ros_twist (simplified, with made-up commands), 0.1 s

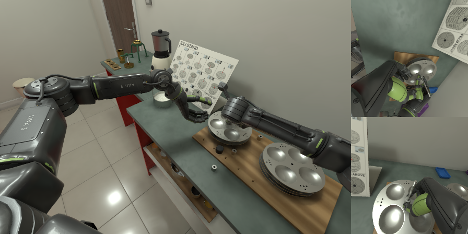R 612 -45 88, 32 26 -91, 64 -77 0, 6, tips 16 32 124, 16 59 125, 7 45 62, -10 42 56, -22 41 51. L 568 67 165, 34 -92 -17, 6 -16 99, 36, tips 14 -22 124, 21 -72 125, 4 -72 125, -12 -72 122, -28 -74 110. Base. Camera 102 30 543, 68 25 -69, 34 -94 0

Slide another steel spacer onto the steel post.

right_twist: {linear: {x: 0.000, y: 0.000, z: 0.000}, angular: {x: 0.00, y: 0.00, z: 0.00}}
right_gripper: {position: 0.005}
right_thumb: {thumb_x: -0.001, thumb_y: -0.042, thumb_z: 0.011}
right_index: {index_x: -0.010, index_y: 0.041, index_z: 0.011}
right_middle: {middle_x: 0.000, middle_y: 0.000, middle_z: 0.000}
right_ring: {ring_x: 0.000, ring_y: 0.000, ring_z: 0.000}
right_little: {little_x: 0.000, little_y: 0.000, little_z: 0.000}
left_twist: {linear: {x: 0.000, y: 0.000, z: 0.000}, angular: {x: 0.00, y: 0.00, z: 0.00}}
left_gripper: {position: 0.036}
left_thumb: {thumb_x: 0.000, thumb_y: 0.000, thumb_z: 0.000}
left_index: {index_x: 0.000, index_y: 0.000, index_z: 0.000}
left_middle: {middle_x: 0.000, middle_y: 0.000, middle_z: 0.000}
left_ring: {ring_x: 0.000, ring_y: 0.000, ring_z: 0.000}
left_little: {little_x: 0.000, little_y: 0.000, little_z: 0.000}
cmd_vel: {linear: {x: 0.000, y: 0.000}, angular: {z: 0.00}}
